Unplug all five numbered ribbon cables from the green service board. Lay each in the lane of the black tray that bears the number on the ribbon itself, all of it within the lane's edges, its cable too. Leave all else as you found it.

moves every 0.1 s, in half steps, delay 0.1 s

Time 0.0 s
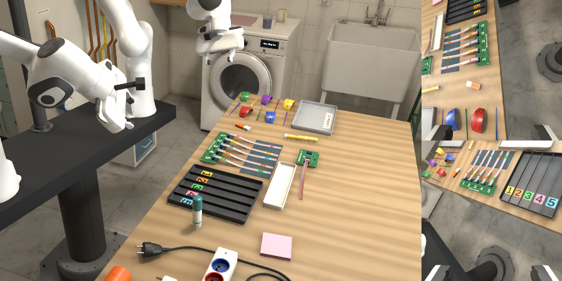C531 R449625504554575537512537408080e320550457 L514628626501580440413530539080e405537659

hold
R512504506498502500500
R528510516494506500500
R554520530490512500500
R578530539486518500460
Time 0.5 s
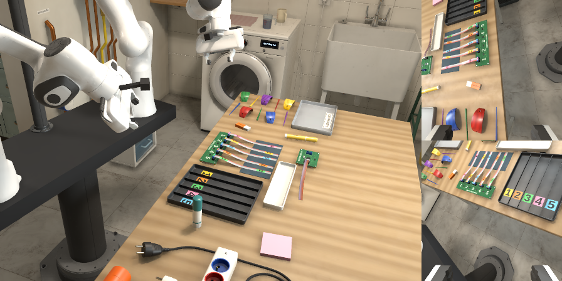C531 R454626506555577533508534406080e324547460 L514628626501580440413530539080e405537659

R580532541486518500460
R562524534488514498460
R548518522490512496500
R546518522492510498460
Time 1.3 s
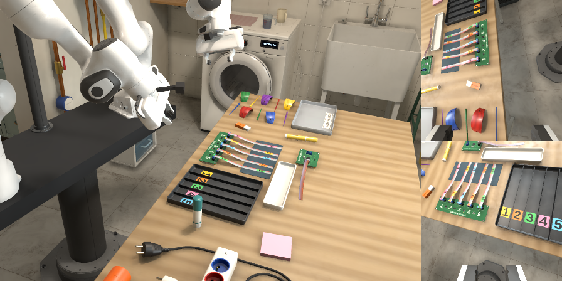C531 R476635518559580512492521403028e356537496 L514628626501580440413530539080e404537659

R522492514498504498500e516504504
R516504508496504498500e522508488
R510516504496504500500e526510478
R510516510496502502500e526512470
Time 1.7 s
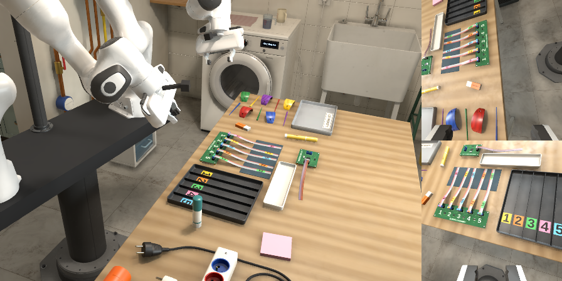C531 R480635520560579508488518402028e360538498 L514628626501580440413530539080e405537659

R516512504498504500500e526512466
R518512502498504500500e524512470
R516510504498502502500e522512478
R520510512496504502500e524514478
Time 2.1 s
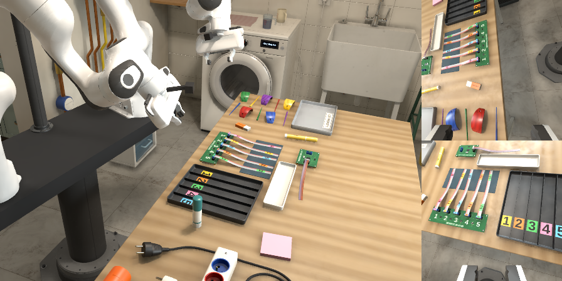C531 R484637522560580504485516402028e365540493 L514628626501580440413530539080e405537659

R548520526492510500500e554534456
R578532539486516500500e585562429
R586532541484518500500e595586419
R578524541486518498500e595608417
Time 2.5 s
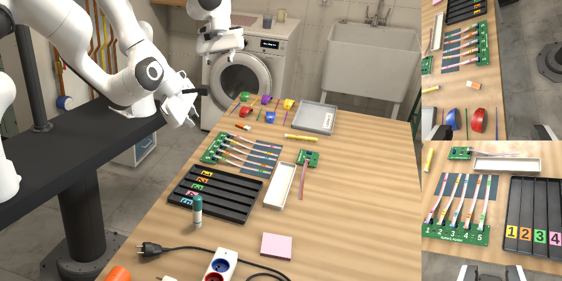C531 R496643528559580492477508403028e377548483 L514628626501580440413530539080e405537659

R568520537488516496500e587628421
R554518528492512496500e575642429
R534510514494508498500e550616450
R516502504498504498500e522560478
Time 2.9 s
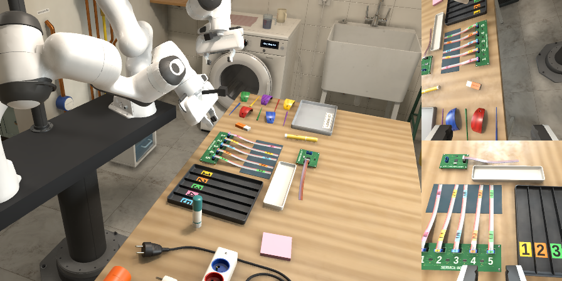C531 R509647535558579480466501406028e396574467 L514628626501580440413530539080e405537659

Re504516494
R498500500500500498500
hold
hold
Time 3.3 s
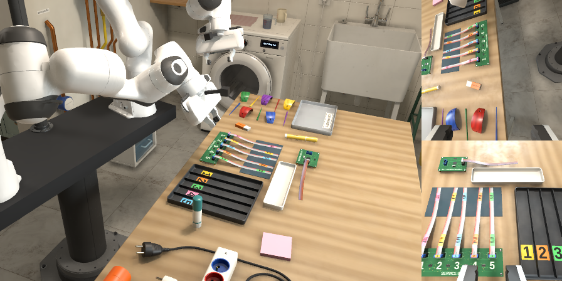C531 R511647535558578478465500406028e399582464 L514628626501580440413530539080e405537659

R500522500e508524492
R502548498e516554484
R504576496e520580480
R506586498e518592482
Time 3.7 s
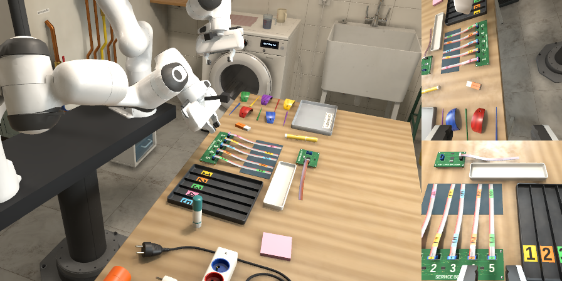C531 R511654534558578478465500406028e400588462 L514628626501580440413530539080e405537659

R504586500e514590486
R502574500e508578490
R500558500e504560494
R500544500e502546496
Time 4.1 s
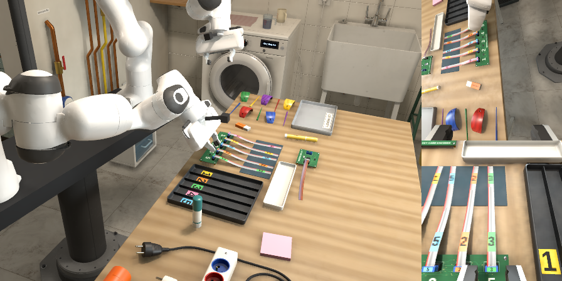C531 R512671534558578478465500406028e403606459 L514628626501580440413530539080e405537659

R500530500e500530498
R500518500e500518500
R500508500e500508500
hold
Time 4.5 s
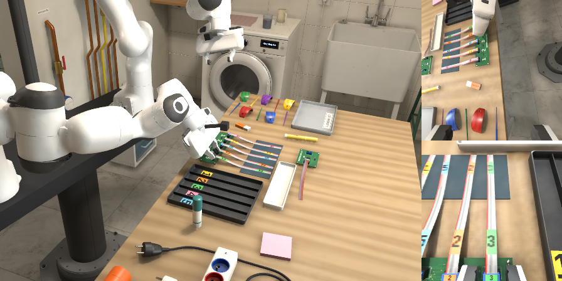C531 R512677534558578478465500406028e403614458 L514628626501580440413530539080e405537659

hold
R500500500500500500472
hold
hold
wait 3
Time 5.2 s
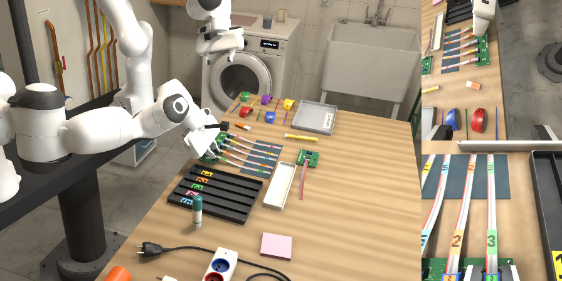C531 R512677534559578478465500406017e403614458 L514628626501580440413530539080e405537659

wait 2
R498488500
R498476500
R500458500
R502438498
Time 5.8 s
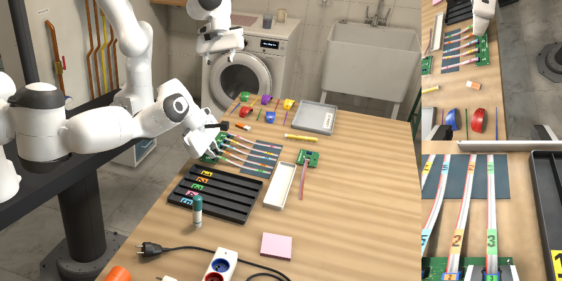C531 R512676534558578478465500406016e403613458 L514628626501580440413530539080e405537659

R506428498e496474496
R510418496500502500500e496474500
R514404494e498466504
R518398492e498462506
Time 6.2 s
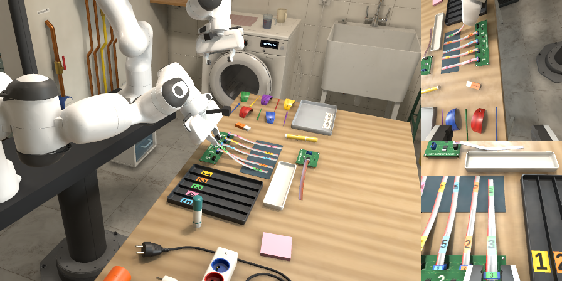C531 R513661534559578478465500406017e402607457 L514628626501580440413530539080e405537659

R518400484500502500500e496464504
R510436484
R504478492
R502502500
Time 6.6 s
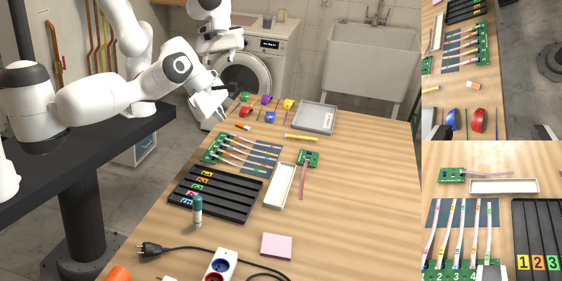C531 R516641531559578478464500407000e401600458 L514628626501580440413530539080e405537659

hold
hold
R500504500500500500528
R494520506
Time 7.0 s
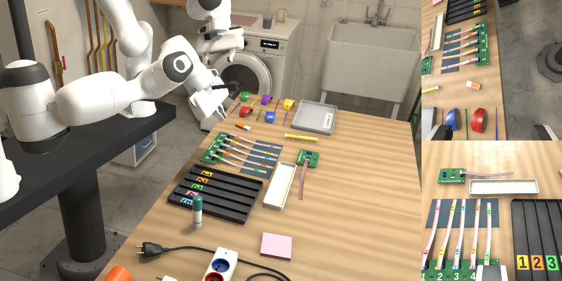C531 R516641531558578477464500407000e401600458 L514628626501580440413530539080e405537659

R486542512500502500500
R482564518
R480578520500502500500e508528504
R480586520e508536504
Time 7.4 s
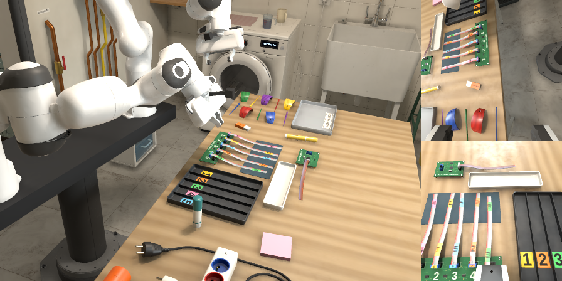C531 R514649533558578477463500407010e402602458 L514628626501580440413530539080e405537659

R482586518500502500500e508552502
R484576514500504500500e506570500
R488568510e502578500
R496552504e498562500
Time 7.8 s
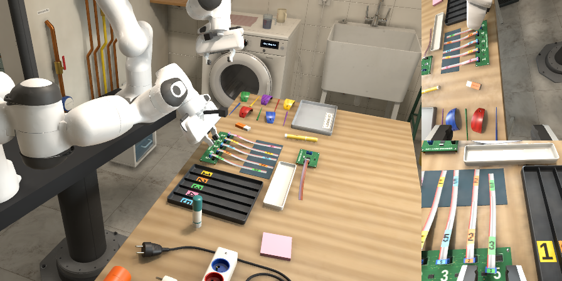C531 R510668537557578476461500408028e404613459 L514628626501580440413530539080e405537659

R498542502e498544502
R498528500e498528502
R498518500e498516502
R500506500
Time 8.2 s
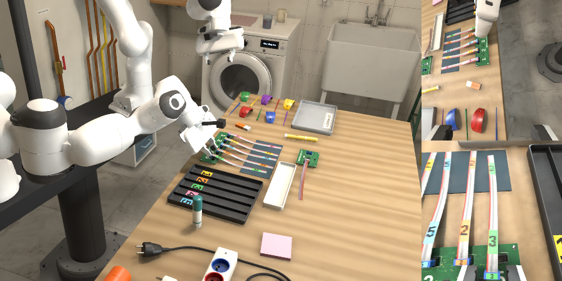C531 R509677538557578475460500408028e403624459 L514628626501580440413530539080e405537659

hold
R500500500500500500472
hold
hold
hold
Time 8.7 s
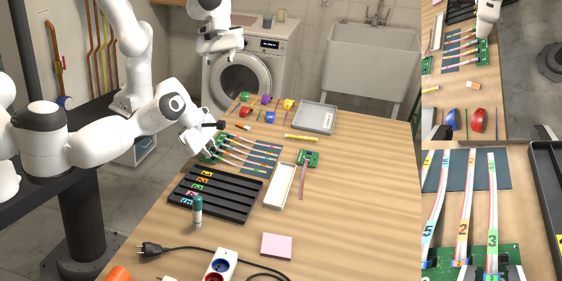C531 R509678538557578475460500408028e403625459 L514628626501580440413530539080e405537659

hold
hold
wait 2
R500490500
R498478496e500474496
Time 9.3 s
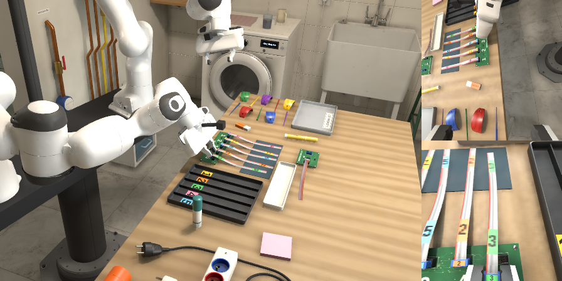C531 R509678538557578475460500408016e403624459 L514628626501580440413530539080e405537659

R500464490e498454492
R502454484e496440490
R504438480500498502500e492436490
R506420478e490448488
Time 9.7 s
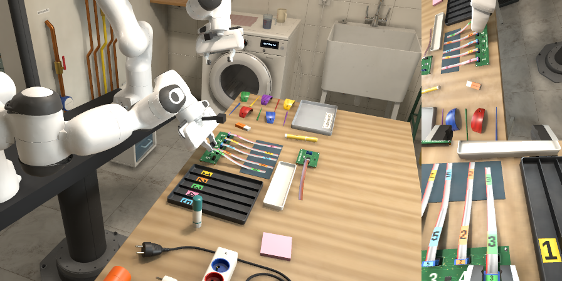C531 R509669535558578475460500408016e403616457 L514628626501580440413530539080e405537659

R512408478e488462488
R518404478500498500500e490466492
R522402476500498500500e492464496
R518404470e490468494
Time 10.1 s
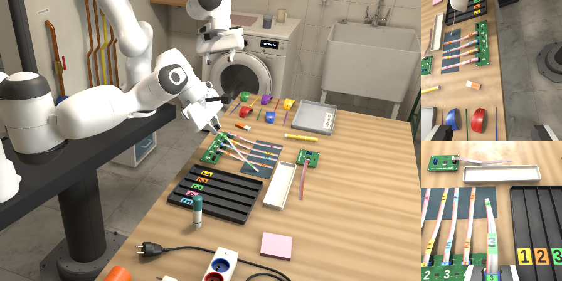C531 R512649530558578476462500407016e401606455 L514628626501580440413530539080e405537659

R510420452e480474480
R497440430e468482464
R485472412e454494448
R475498406e446504442
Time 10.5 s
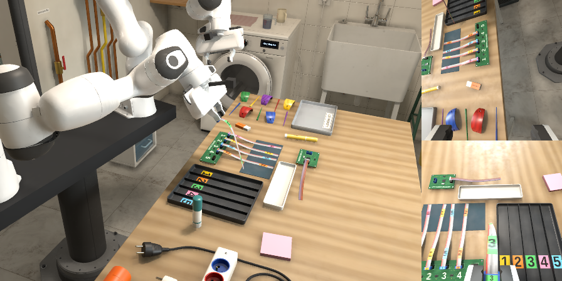C531 R513633518558578476462500407016e396600451 L514628626501580440413530539080e405537659

R473514408e444510444
R475514414e446510452
R479512430e456508464
R486510446e466508474
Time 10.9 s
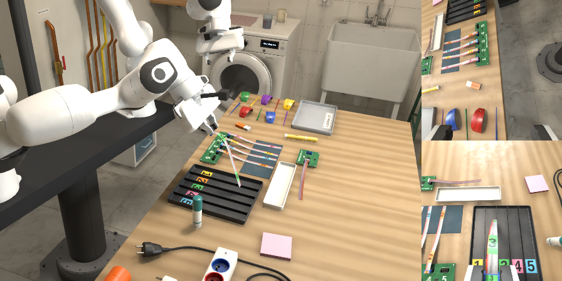C531 R507635499558578476462500407016e384601439 L514628626501580440413530539080e405537659

R492508466
R494504480
hold
hold
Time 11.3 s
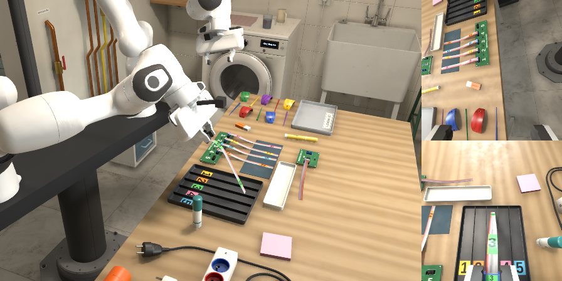C531 R505636492558578476462500407016e378603435 L514628626501580440413530539080e405537659

hold
R500500500
hold
hold
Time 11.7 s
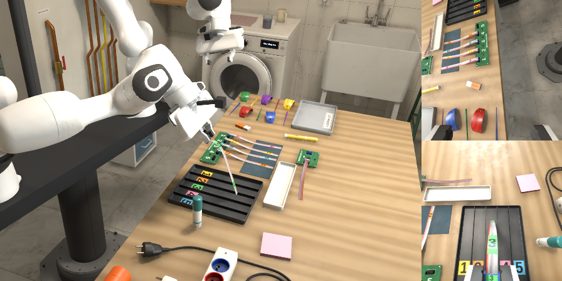C531 R505636492558578476462500407016e378602435 L514628626501580440413530539080e405537659

R498514500
R494536502500498500500
R478556510
R458570518e480494490
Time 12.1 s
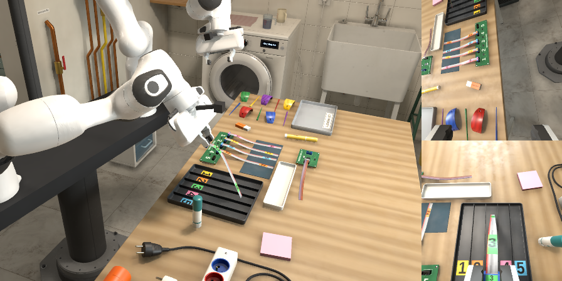C531 R504642492558578477463500407016e378603435 L514628626501580440413530539080e405537659

R450578522e480492490
R450582518e482508488
R458588514e490522490
R470592512e498530494
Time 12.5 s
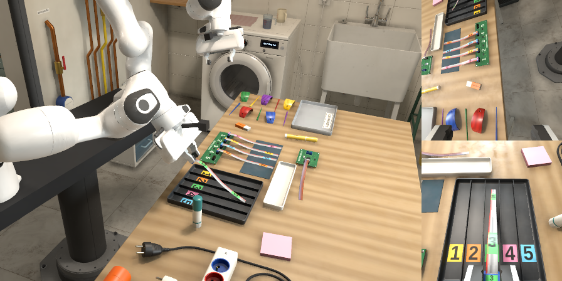C531 R494659497558578477463500407016e374604432 L514628626501580440413530539080e405537659

R482584508e504530498
R490566504e504526500
R496544502e504512502
R498528502e506496504
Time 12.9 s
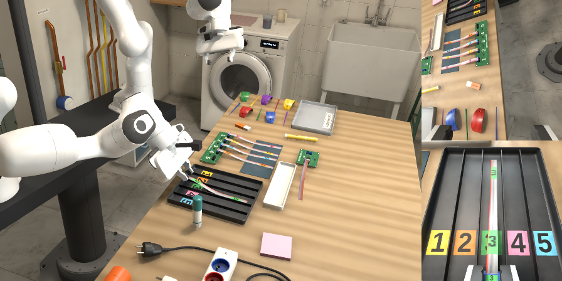C531 R490676498558578477463500407016e374610432 L514628626501580440413530539080e405537659

R500514500e504490504
hold
hold
R500498500500500500510
R500500498500500500506
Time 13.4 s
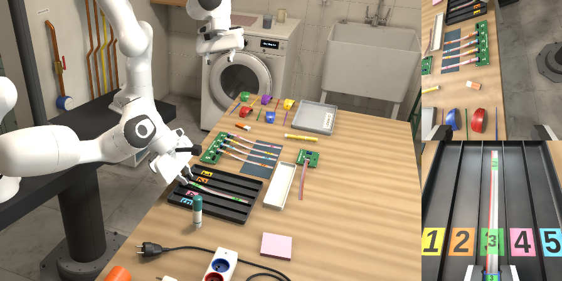C531 R490678498558578477463500407016e376609432 L514628626501580440413530539080e405537659

hold
R500500500
hold
hold
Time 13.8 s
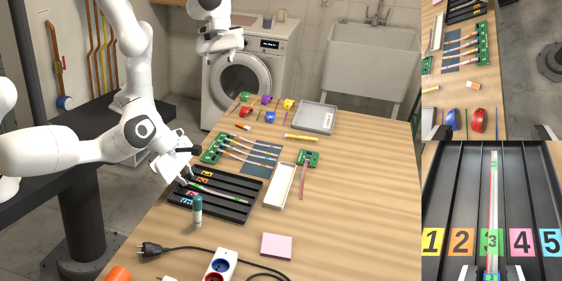C531 R490678498558578477463500407023e375609432 L514628626501580440413530539080e405537659

hold
hold
R500482500 L500498488510514494500
R500460500 L498496474520532486500
R500436500 L498492456532554478500
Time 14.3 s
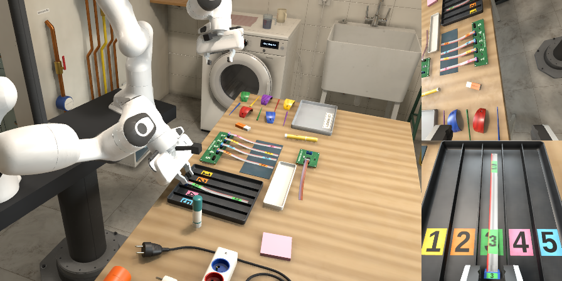C531 R490675498558578477463500407022e375608432 L514627624499583444417531547080e405537659

R500420500500500500540e486470496 L498490444540572472500
R502404498500500500540e484468496 L498492438542582472500
R496400496500500500540e478462496 L500496438540584472500
R474412480500500500540e456462488 L502500438538586474500
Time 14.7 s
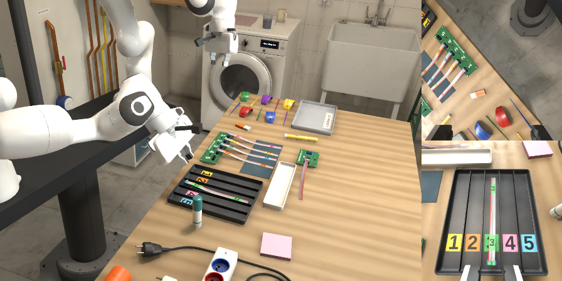C531 R490657498558578477463500407022e372601432 L513626612494596473463523590080e407536657

R452434462500500500540 L500498440534582476500
R464464470500500500532e450450494 L498498460520550486500
Re482428518 L500500488506516496500
Re498420532
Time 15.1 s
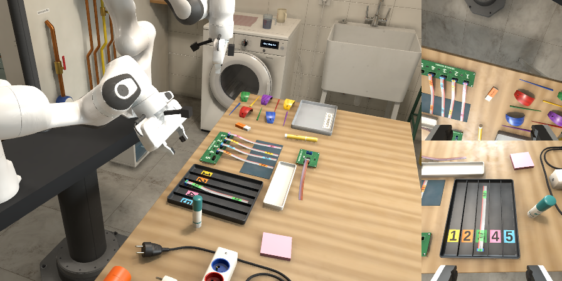C531 R483645493559578477464500407079e362592429 L513625602500600495512505599080e412535655

R500502496e500422536 L498500500
Re500424542
Re502428546
Re500432550
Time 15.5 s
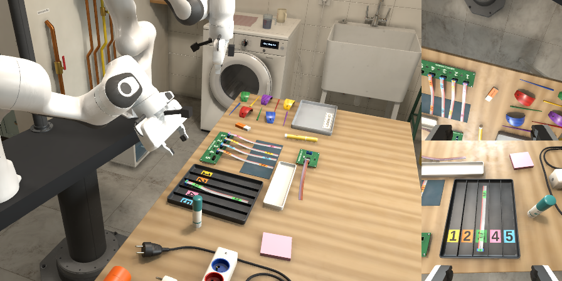C531 R483645493558578477463500407080e361575437 L513626602500600494512506599080e412535655

R492498492e490430552 L500500494504508498460
R460486470e452436536 L502504470516544490460
R430476447 L500506446528578484460
R415476435 L497506434534594482500
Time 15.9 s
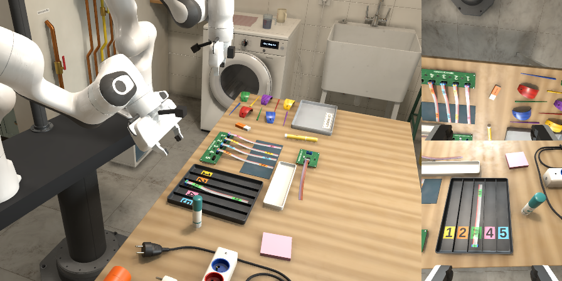C531 R477643489558578477463500407080e357560447 L514626598504600502534497594075e413535654

R416480437e388490491 L501510436534596484465
R415482435e386502491 L501514436534596486500
R415484433e382512495 L501516434534596486500
R416486437e380518503 L501518436534598486500
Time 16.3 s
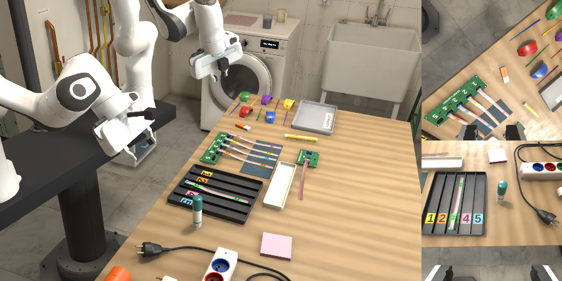C531 R459639475559578477463500407080e333557446 L514629584524595518585471543029e420534651

R414486437e378524511 L501522436534598488500
R413488435e376530521 L501524434534598490500
R415488435e380534531 L501524436534598490500
R422490439e392534539 L500528438534598488500
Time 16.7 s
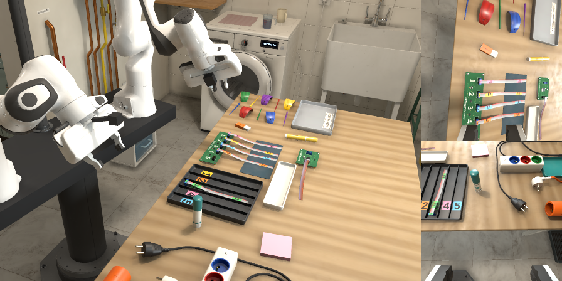C531 R440636461558578477464500407080e307561449 L514633570545588517586462465029e427534646

R430490447e406534543 L500530438534598488500
R444492458e428528539 L500532438536598488500
R460494468e450522530 L502534438536598486500
R480496484 L500536440536598486500
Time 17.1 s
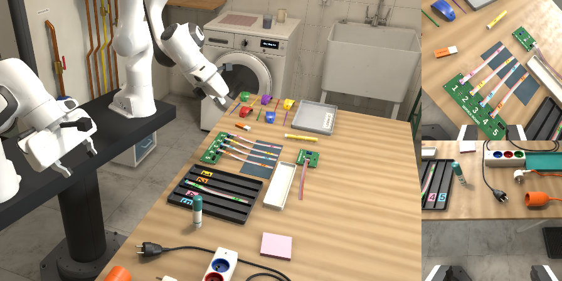C531 R426634451558578477464500407080e286568458 L514639556560580500532475409029e436535642

L500536446534592486500
R500500500 L500530458526572488500
L502520472516548490500
L500510486506524496500
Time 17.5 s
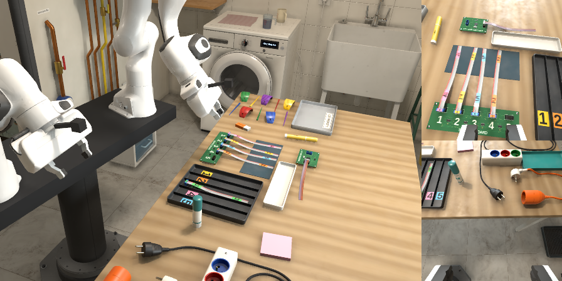C531 R424634449558578477463500407080e283570460 L514646546562576480471498404029e447538638

hold
L500500500
hold
L500506500
L502526500
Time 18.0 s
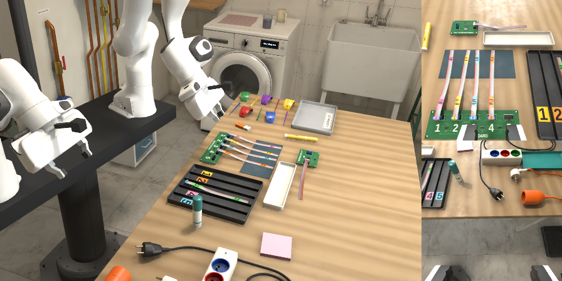C531 R425634449558578477463500407080e283570460 L514647545561576477465500406029e450539637

L504550500
L504574500
L502584498
L502582498
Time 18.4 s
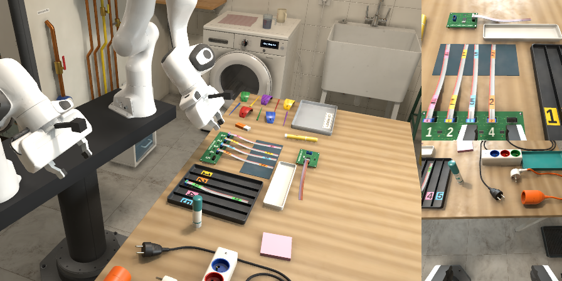C531 R425634449558578477463500407080e283570460 L515657545561576477465500406029e457542634

L502570500
L500556500
L500542500
L500528500
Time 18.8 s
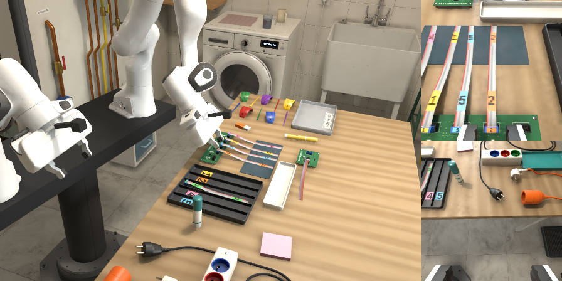C531 R425634449558578477463500407080e283570460 L515673544561576477465500406029e468550628

L498516500e514510500
hold
hold
L500500500500500500472
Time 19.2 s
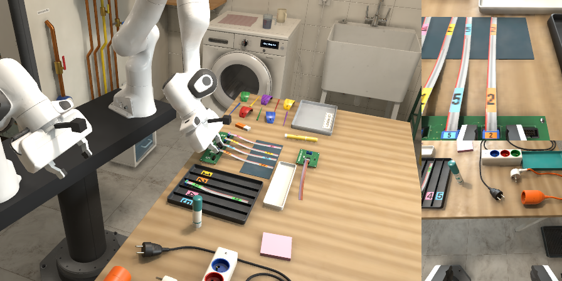C531 R425634449558578477463500407080e283570460 L515677544561576477465500406029e471552627

hold
hold
hold
hold
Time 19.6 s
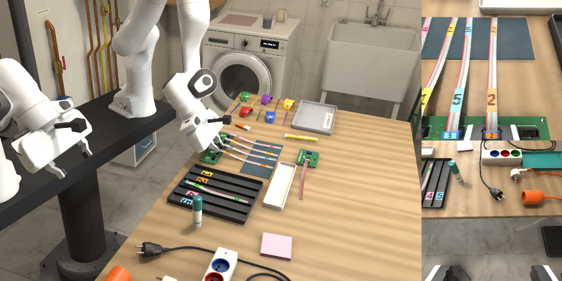C531 R425634449558578477463500407080e283570460 L515677544561576477465500406017e471552627

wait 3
L500490500
L500478500
L500458500
L502440500
L506428498
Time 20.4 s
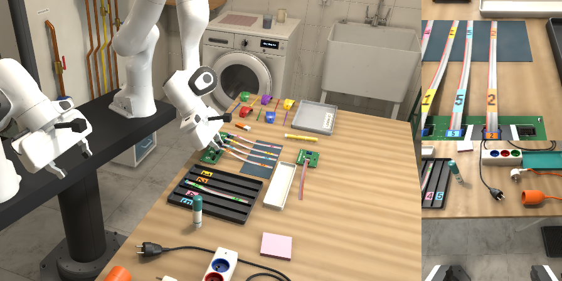C531 R425634449558578477463500407080e283570460 L515673544561576477465499406016e468550629

L512416496
L516402494
L518398492
L520398482
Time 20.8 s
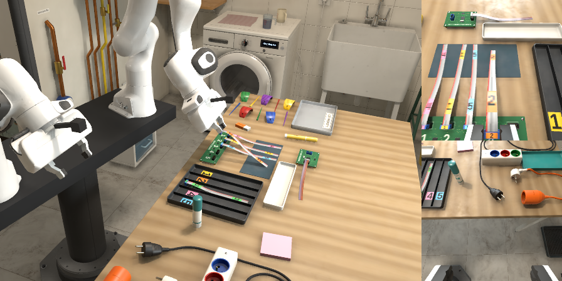C531 R425634449558578477463500407080e283570460 L517655543561576477465500406016e457542634

L514404468
L500430442500500498500
L483458416
L473486402
